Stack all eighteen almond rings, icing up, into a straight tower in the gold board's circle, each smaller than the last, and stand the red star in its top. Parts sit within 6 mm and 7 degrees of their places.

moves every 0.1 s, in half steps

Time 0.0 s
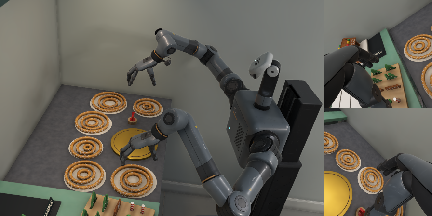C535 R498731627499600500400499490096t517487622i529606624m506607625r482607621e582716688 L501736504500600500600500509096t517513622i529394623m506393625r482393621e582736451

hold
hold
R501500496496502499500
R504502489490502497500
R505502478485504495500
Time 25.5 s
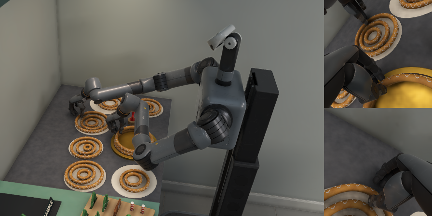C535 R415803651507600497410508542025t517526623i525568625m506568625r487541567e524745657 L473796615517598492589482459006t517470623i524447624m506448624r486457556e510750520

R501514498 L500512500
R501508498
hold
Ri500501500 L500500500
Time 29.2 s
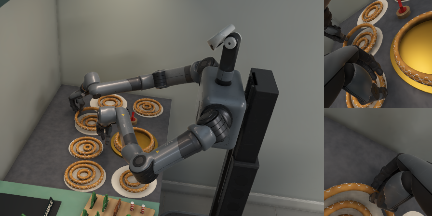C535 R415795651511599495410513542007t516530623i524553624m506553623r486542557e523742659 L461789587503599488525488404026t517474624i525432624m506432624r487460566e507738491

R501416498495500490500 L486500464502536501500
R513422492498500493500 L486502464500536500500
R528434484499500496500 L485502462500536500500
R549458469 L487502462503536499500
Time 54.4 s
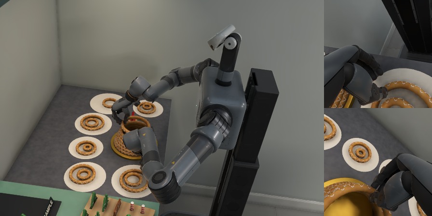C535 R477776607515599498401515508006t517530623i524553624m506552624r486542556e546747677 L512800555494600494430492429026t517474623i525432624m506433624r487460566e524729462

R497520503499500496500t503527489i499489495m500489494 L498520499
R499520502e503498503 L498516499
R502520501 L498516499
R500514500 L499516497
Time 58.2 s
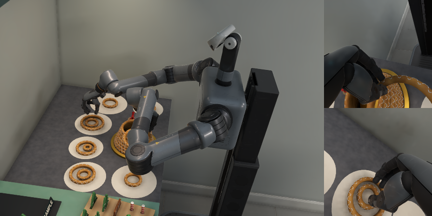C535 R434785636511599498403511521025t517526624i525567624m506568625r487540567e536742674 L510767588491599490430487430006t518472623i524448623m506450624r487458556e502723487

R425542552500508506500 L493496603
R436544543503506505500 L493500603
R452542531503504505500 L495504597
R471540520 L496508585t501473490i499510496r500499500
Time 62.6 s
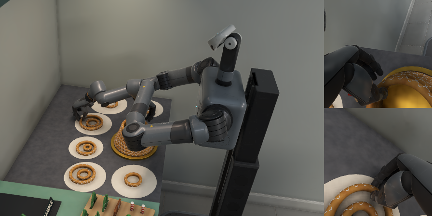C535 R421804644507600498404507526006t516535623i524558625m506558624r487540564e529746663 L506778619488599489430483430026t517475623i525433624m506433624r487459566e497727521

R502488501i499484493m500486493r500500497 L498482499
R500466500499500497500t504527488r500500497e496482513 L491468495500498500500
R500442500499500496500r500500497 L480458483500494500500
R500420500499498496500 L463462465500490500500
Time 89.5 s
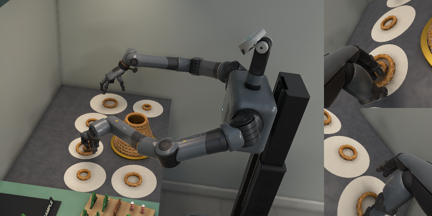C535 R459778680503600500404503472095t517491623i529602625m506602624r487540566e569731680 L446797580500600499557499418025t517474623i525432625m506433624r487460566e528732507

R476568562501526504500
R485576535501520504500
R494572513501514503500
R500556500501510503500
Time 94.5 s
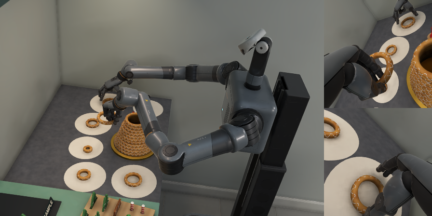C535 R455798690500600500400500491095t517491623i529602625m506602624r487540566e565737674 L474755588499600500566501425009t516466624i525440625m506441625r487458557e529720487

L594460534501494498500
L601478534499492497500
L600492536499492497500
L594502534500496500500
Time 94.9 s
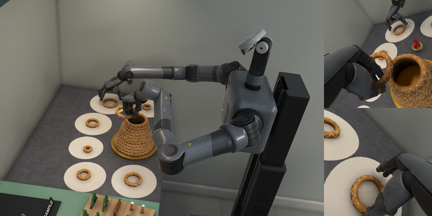C535 R455798690500600500400500491095t517491623i529602625m506602624r487540566e565737674 L493752594500600500570500428009t516466624i525440625m506441625r487458557e529721488

L583510530500496500500
L560520521
L536524513
L515518505
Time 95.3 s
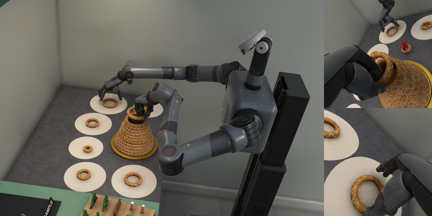C535 R455798690500600500400500491095t517491623i529602625m506602624r487540566e565737674 L504756598500600500571500429009t516466624i525440625m506441625r487458557e529725490

L504506501
hold
hold
R498506499t500496499i500504499m500505500 L499506502
R496510499 L496512505
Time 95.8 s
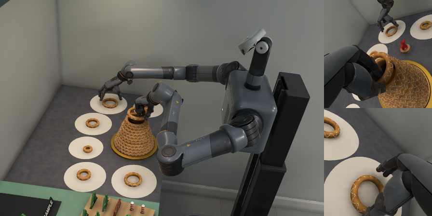C535 R455798690500600500400500491096t516490623i529603625m506604625r487540566e565738674 L505757598500600500571500429009t516466624i525440625m506441625r487458557e530726491

R497510497 L494520506
R498510499 L494522506
R500516500 L499524504e501506503
R502520501 L501522503e503504499
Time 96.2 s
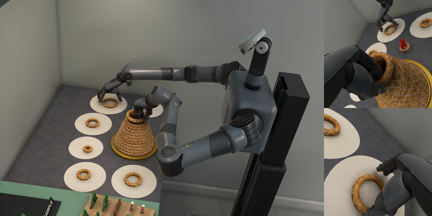C535 R454801689500600500400500491096t516487622i529604624m506607625r487540566e564738673 L503762600500600500571500429009t516466624i525440625m506441625r487458557e530727492

R501520498 L500518500
R500516500 L500512500
R500512500
hold
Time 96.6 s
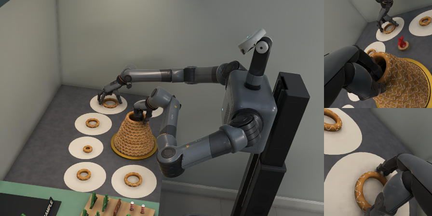C535 R454805689500600500400500491096t516487622i529604624m506607625r487540566e563739671 L503764600500600500571500429009t516466624i525440625m506441625r487458557e530728492

hold
hold
Rt500505502i500495501m500494500 Lt502485495i499508497m500507497r500499500
Rt500511502i499490501m500488500 Lt501500500i500501500m500501500r500499500
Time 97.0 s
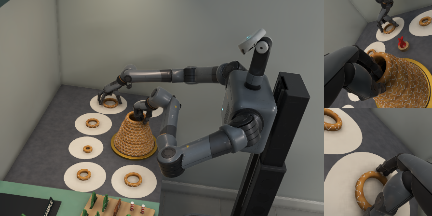C535 R454805689500600500400500491095t517490623i528600626m506604624r487540566e563739671 L503764600500600500571500429010t516466624i525440625m506441625r487458557e530728491

Rt500511501i499490500m500488500 Lt500501500i500499500m500499500r500501500
Rt500504500m500495500 Lt500501500i500498500m500498500r500501500
Ri500503499 Lt500501500i500498500m500498500
Rt501508502i500501501m500498500r500500499 Lt500502500i500497500m500497500
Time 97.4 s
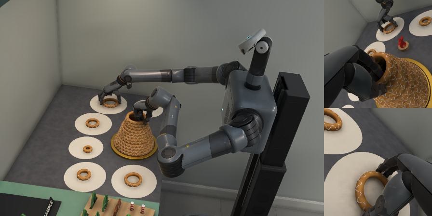C535 R454805689500600500400500491087t516494623i528598624m506597624r487540566e563739671 L503764600500600500571500429015t516469624i525437625m506439625r487459557e530728491

R500502500t501513503i500497502m500495501r500500497 Lt500508500i501492500m500492500r500501504
Rt501515503i500494502m500493501 Lt500512500i501488500m500487500r500501505
Rt500514502m500492501r500500497 Lt500515500i501485500m500484500r500500506
Rm500492500r500500497 L500502500t500516500i502484500m500483500r500500506
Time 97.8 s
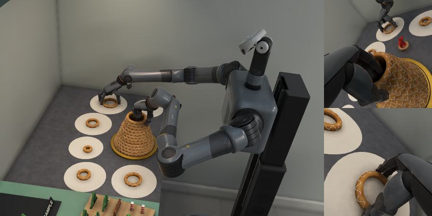C535 R454805689500600500400500491085t517496624i528598626m506598625r487540563e563739671 L504764600500600500571500429044t516483624i526423625m506423625r487459563e530728491

Rr500500497 Lt500517499i502483499m500483499
Rr500500497 Lt501514499i501487499m500486499
Li501493500r500500501
Rr500501497
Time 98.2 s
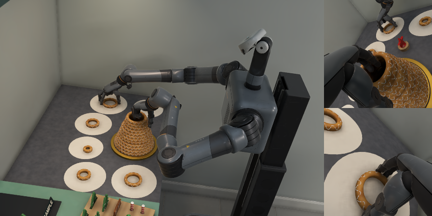C535 R454805689500600500400500491084t516497624i528597626m506598624r487540559e563739671 L504765600500600500571500429075t517498623i528407625m506407624r487460566e530728491

Lt500502500
hold
R500494500r500501499 L500492500
R500484500 L500480500
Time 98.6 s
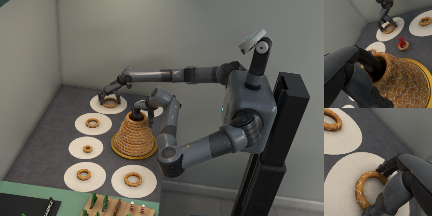C535 R454804689500600500400500491084t516497624i528597626m506598625r487542557e563739671 L503763600500600500571500429077t517500623i528407625m506407624r487460566e530728491

R500464500 L499468491500498500500
R501444498 L500460475
R503424499 L498464447500496500500
R501410496e514468529 L494480419500496500500
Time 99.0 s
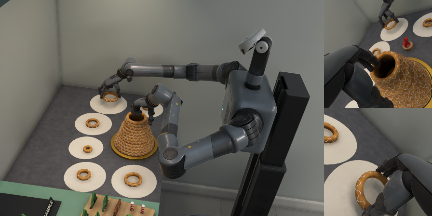C535 R455789689500600500400500491084t516497624i528597626m506598625r487542557e566734677 L503756589500600500573500431077t517500623i528407625m506407624r487460566e533724482

R508408480 L491504401500494500500
R521418452 L492526399500494500500
R532434430 L492546405500492500500e558500422
R537446422 L495562417498492499500e556502434
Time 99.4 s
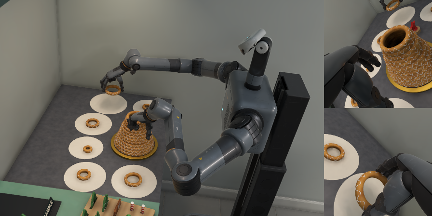C535 R459775678500600500400500491084t516497624i528597626m506598625r487542557e572732682 L501763571499600501576501435077t517500623i528407625m506407624r487460566e542724468

R540452418 L494574425498492499500e555506446
R539454416 L495580429500492500500
R540454414 L495582429500492500500
R540454414 L495582429500492500500
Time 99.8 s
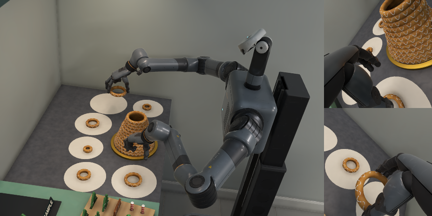C535 R468765660500600500400500491084t516497624i528597626m506598625r487542557e579730686 L500780556500600500579500439077t517500623i528407625m506407624r487460566e554726458

R540454414 L494578437500492500500
R539456416 L496574446498494499500
R540460414 L497566461498496499500
R540464412 L499552477
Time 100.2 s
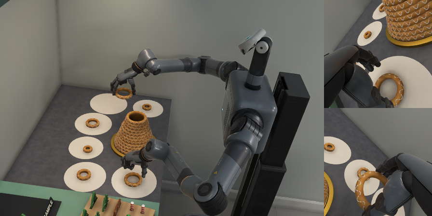C535 R477756642500600500400500491084t516497624i528597626m506598625r487542557e579730686 L499795545500600500582500443077t517500623i528407625m506407624r487460566e562729453

R543472411 L499534489500498500500
R543478409501500498500
R544486407 L500502500
R544494407
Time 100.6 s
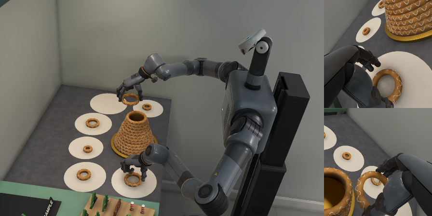C535 R486752622500600501400500491084t516497624i528597626m506598625r487542557e575732684 L498798545500600500582500443077t517500623i528407625m506407624r487460566e563731454

R542500413
R538506420
R531514436
R519522458e489510488
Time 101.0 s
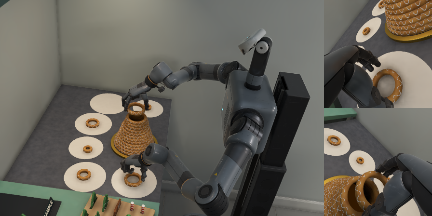C535 R494754606500600500400500491084t516497624i528597626m506598625r487542557e570736679 L498798544500600500582500443077t517500623i528407625m506407624r487460566e563731454

R510520480
R504512493
hold
hold
hold
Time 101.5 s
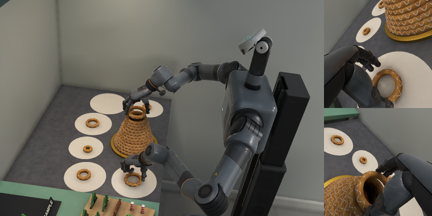C535 R495756605500600500400500491084t516497624i528597626m506598625r487542557e569736678 L498798545500600500582500443077t517500623i528407625m506407624r487460566e563731454

R499502502 L496508499t500505500i501494500m500495500
R501506503498500499500 L494514500t500509500i501494501m500491501
R501512503 L496514501
R502514501 L499510502i500496499m500496500
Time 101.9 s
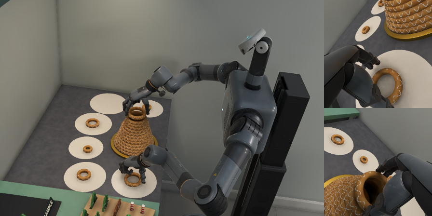C535 R495758605501600499400501491084t516497624i528597626m506598625r487542557e570737678 L497801545500600500582500443093t517509623i528400626m506398625r487460566e563733454

R502514501 L502514501
R500512500 L502520501
R500510500 L500522500
R500506500 L500518500
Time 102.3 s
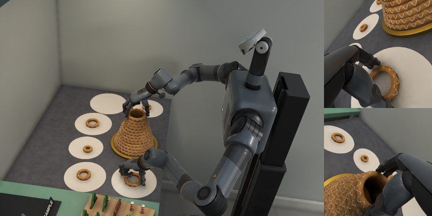C535 R495760605501600499400501491084t516497624i528597626m506598625r487542557e571738678 L498805545500600500582500443093t517509623i528402626m506398625r487460566e563735455

L500512500
R500500500
L501506498500500500500m500499500
Li501495498
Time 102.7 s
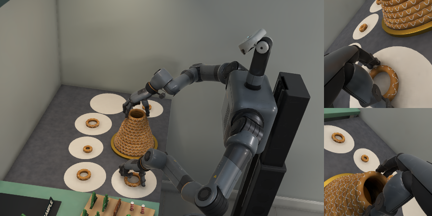C535 R495761605501600499400501491084t516497624i528597626m506598625r487542557e572738678 L498805545499600500582501443093t517509623i528402626m506398624r487460566e564736455

Rt500513501i500496500m500491500r500501499 Li501494498
R500500500 Li501493498
Rt500510501i500497500m500494500 Lt500496500i500497498m500503500
Rt500503501i500499501m500498500r500499501 Lt500490500i499506499m500509500
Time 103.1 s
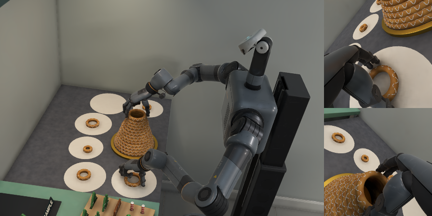C535 R495761605501600499400501491086t516496624i528598625m506598624r486543556e572738678 L497805545499600501582501443088t517504624i528401625m506399624r487460566e564736455

Rt500499500i500500501m500501500 Lt500487500i499512500m500513500
Rt500499500i500499501m500501500 Lt500497501i499506501m500503501
Rt500499500i500501500m500502500 Lt500493501i500503501m500504501
Rt500498500i500503499m500502500 Lt500488501i500505501m500505501r500500497
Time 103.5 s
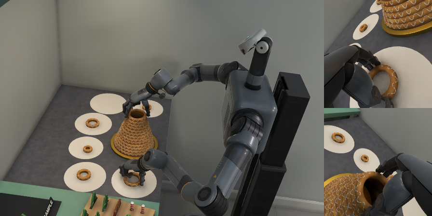C535 R495761605501600499400501491089t516494624i528599626m506600624r487542557e572738678 L497805545499600500582501443078t517500624i528406625m506404624r487460566e564736455

Rt501496499i501505498m500507500r500500501 Lt501485500i500506500m500507500
Rt501496499i501505498r500499505 Li500507500m500508500r500500497
Rt501496499r500499505 Lr500500497
Ri500502500r500499506 Lt501487500i499508501m500508500r500500497
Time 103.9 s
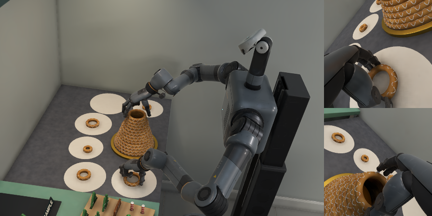C535 R495761605501600499400501491096t517489622i529604624m506606625r487541562e572738678 L497805545499600500582501443076t516498624i528406625m506405624r487459562e564736455

Rr500499505 Lr500500497
hold
Rr500500502 L501502498r500499497
R500488500 L501492498e495488496
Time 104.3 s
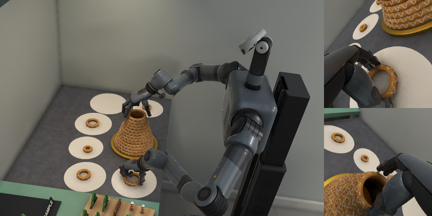C535 R495760605501600499400501491096t517488622i529605624m506606624r487540566e572738678 L497805545499600500582501443075t516498624i528407625m506406624r487459558e564736455

R497476501502500501500 L500476500e492478493
R487464508 L500450506r500499499
R471458520 L500432513
R448470540 L498416527
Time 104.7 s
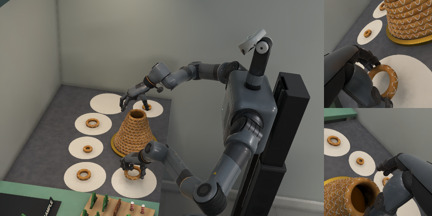C535 R491753608500600500400500491096t517488622i529605624m506606624r487540566e569735678 L498794546500600500582500443075t516498624i528407625m506406624r487458557e562730454

R428486555 L497408543
R418502562 L497406556
R415512563 L497406562
R420524561 L498408560
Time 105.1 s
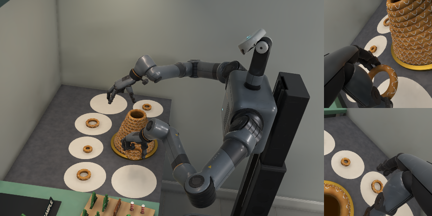C535 R473753621501600500400501491096t517488622i529605624m506606624r487540566e566732678 L497774558500600500582500443075t516498624i528407625m506406624r486458557e553727458

R421532559 L498408560e443476541
R423542558 L497410564
R426546556 L497416570
R434548551 L498430581
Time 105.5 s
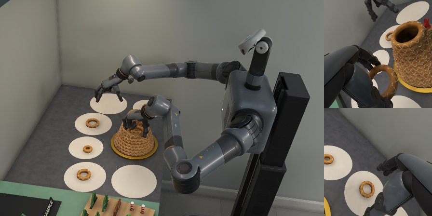C535 R457762633501600500400501491096t517488622i529605624m506606624r487540566e562732675 L497755573500600500582500443075t516498624i528407625m506406624r486458557e541722468

R442544545 L496442593
R456534534 L496464599502500501500t502486500r500499499
R468524523 L496482606
R484514512 L498498600e463492591
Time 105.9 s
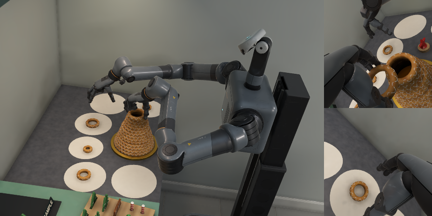C535 R448769640501600500400501491096t517488622i529605624m506606624r487540566e557733670 L496749594500600500582500443075t517498623i528407625m506406624r486457556e529721488

L498508587e475494580
L500518561
L501524538
L500518515
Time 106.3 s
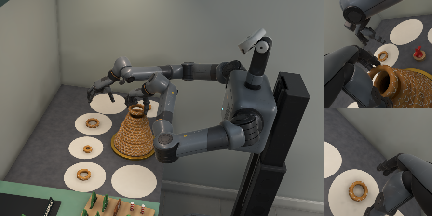C535 R448769640500600500400500491096t517488622i529605624m506606624r487540566e557733670 L496753606500600500582500443075t517498623i528407625m506406624r486457556e526721501

hold
L499502497
hold
hold
hold
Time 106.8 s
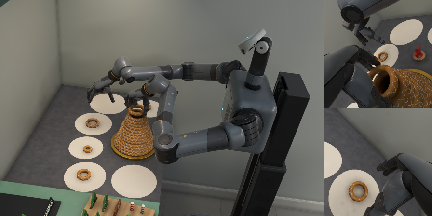C535 R448769640500600500400500491096t517488622i529605624m506606624r487540566e557733670 L496753606499600500582501443075t517498623i528407625m506406624r486457556e526722502

L502504501
L504512499
L504518499
L502518501
